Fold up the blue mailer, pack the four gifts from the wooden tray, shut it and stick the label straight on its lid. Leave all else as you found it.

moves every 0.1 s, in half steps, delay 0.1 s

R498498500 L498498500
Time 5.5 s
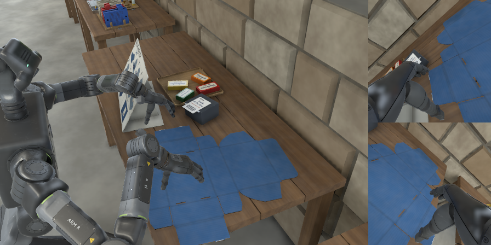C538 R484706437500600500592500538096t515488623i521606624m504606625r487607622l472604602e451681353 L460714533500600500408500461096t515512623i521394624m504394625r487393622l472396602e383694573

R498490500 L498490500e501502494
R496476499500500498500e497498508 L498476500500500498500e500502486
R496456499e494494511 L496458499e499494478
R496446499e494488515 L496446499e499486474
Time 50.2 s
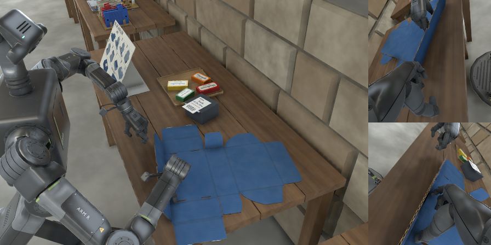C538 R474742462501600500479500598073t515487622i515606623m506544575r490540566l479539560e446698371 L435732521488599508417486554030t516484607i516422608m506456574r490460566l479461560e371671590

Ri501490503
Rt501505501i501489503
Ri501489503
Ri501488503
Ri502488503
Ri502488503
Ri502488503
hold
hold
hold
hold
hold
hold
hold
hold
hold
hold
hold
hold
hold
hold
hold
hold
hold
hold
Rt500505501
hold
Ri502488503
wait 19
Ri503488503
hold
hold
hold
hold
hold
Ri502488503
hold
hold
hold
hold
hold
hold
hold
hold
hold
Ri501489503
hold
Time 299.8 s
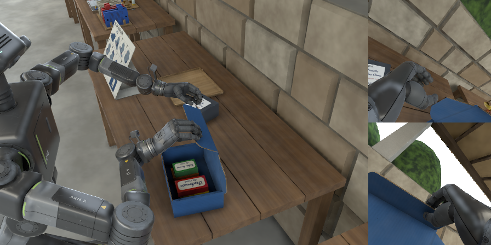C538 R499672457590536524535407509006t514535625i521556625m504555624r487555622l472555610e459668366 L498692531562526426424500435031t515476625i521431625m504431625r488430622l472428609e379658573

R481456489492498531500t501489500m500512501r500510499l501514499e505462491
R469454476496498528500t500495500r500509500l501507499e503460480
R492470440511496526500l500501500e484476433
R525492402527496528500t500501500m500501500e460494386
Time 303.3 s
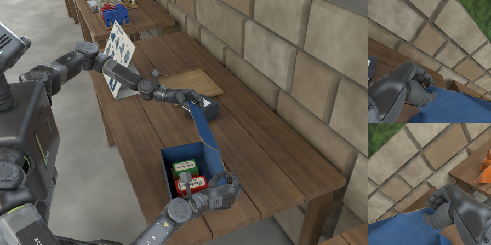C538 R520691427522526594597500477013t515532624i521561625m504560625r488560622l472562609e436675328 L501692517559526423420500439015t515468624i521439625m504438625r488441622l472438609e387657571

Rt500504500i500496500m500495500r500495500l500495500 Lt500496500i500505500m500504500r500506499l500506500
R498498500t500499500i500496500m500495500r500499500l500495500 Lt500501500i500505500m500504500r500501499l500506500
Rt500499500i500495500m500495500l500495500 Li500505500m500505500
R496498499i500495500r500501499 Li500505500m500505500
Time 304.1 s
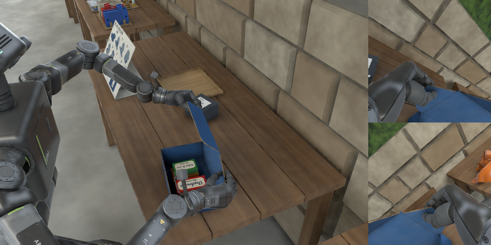C538 R518692427529527592595500470003t515533625i521551625m504551626r488557621l472554610e434678328 L500692516564526427425500434003t515467624i521449626m504448625r488444622l472447609e387656571

R462500509502540500500t502521492i500494497m500493496r500497499l501495498 L469500478500462502500i499510495m500506497r500504498
R460500511502538500500i500493497m500492496l501495498e499548538 L469500472500464500500t503481493i499511495r501505498
R466498514502530500500r500498499e505538537 L474500470500470500500e528536484
R472498514502522500500e506530535 L482500469498480498500e514564484
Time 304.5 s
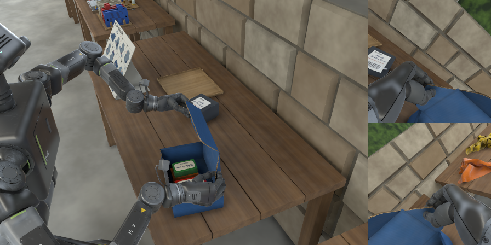C538 R512692428552527581584499446000t516537624i521550623m504551625r487555621l472554610e432689334 L494692513581526447445501416000t515463623i520450625m504447624r487444622l472450610e391657570

R476498515502518500500l502498499e506528535 L488500468498486498500m501506497e497594477
R475498519502518500500e507528541 L488500470498484500500e496604469
R472498529502520500500 L488500466498478500500e517588462
R469498534502522500500t501518493i499492497m501492496l501501500 L487500460498478498500t502483494i501513495m500505498r500502499l501500500
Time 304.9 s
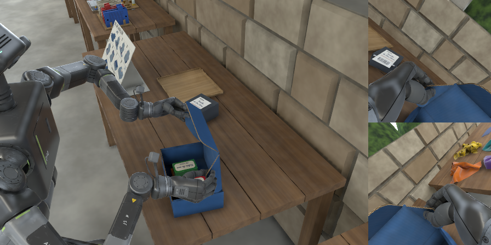C538 R508692431563527573576499434000t516538624i521551624m503551625r487554620l472551608e433694340 L491692508587527459457501410000t515462623i519449625m504448624r488446621l472451609e392673566

R467500536502518500500 L486504454498482498500
R463506534502514500500 L482508453498486500500
R456516529502508500500 L474516454498490500500t499482493i497511495m500503499r500499501
R449526524500504500500e485526524 L467524459
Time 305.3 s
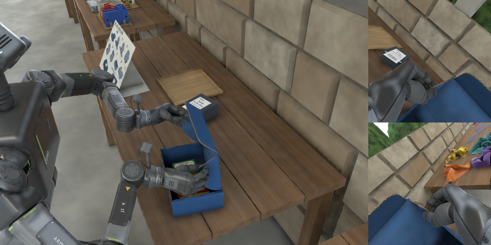C538 R503693436573526563565500424000t516538624i520552624m503552625r487554620l473552608e434701352 L488693502592526472471500404000t517463624i524449626m504450624r488448620l472451609e399683558

R447536517t500516494i500490496m501490495l499501500e479520507 L462534467
R450544512e474520497 L463542475
R455552506502494502500m502487493e459530491 L465552477
R461556505e449536491 L466556481500504502500t503483494m501507497r500501500
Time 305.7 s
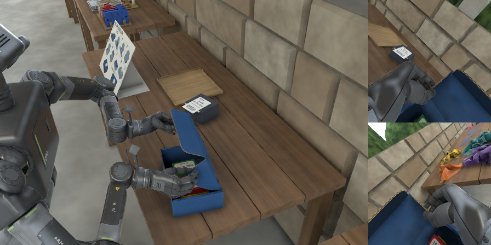C538 R493699437576525560562499422002t515538624i522556626m502555627r487554620l473552608e430706354 L480699497594525475474501403001t514462624i521446626m504446626r488447621l472451609e399689554

R465558504e447532491 L472558484
R473554505e450526494 L479554489
R481548504499496504500t503516494m501488494e454524496 L485548492498502502500
R488538502499498504500 L491538495
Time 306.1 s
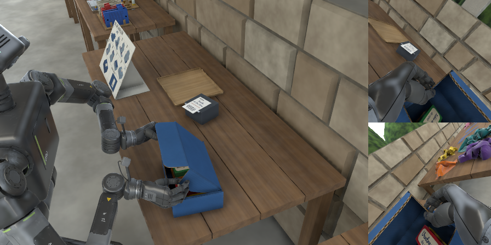C538 R486709436576525560562499422002t514538624i523556626m504554626r487554620l472553608e420713353 L473709495594525476475501403002t514463624i521445627m504447626r488448621l472451609e395694553

R493520505t504517494i497485494 L499522496500502502500t504483493i498516493r500501500
R497510506i497484493 Lt504482493i498518493m500506496
Rt505517494l496501501 Li499518492l496500500
Li501517493r500501499l494499501
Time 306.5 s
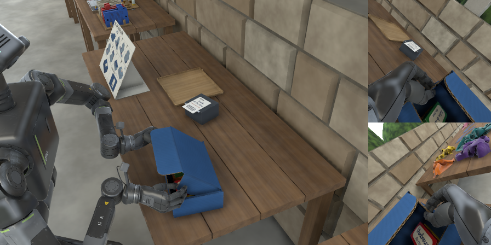C538 R485713435577525559561499421002t514537624i520555625m505554626r487554620l476553608e416715353 L472713495594524477476501403001t514463624i518447626m504447625r488449621l476452609e393696552

Rt504515495i501488495m500489495l497501501 Li503515494l492499501
R499504504t501506498i501495498m500496498l498500500 L503504496498496502500
R500504502t499500500i499500500m500501500l500500499 L502500498498490502500t504482493m501505498l490498501
R500504500t498499500i499501500r500501500l500501500 L504496499500484502500e506528472
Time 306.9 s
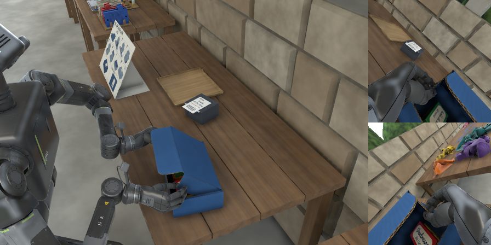C538 R485713436576526560562500421003t516536624i521555625m505554626r487554620l476553608e416715353 L472713495595525479478500402000t516463624i523447626m504449624r488450620l477452609e394696551

R501502496t498498500i499501500m500502500r500503500l500502500 L504498497500484500500i497516493m501503499l489499501
R499498494t499498500i500501500m500502500r500504500l500502500 L503500496500488500500
R495496493t500496500i499503500m500505500r500505500l499506500
R479494489t500490500i500510499m500509498r500510501l498514501 Lt499483493l493501500
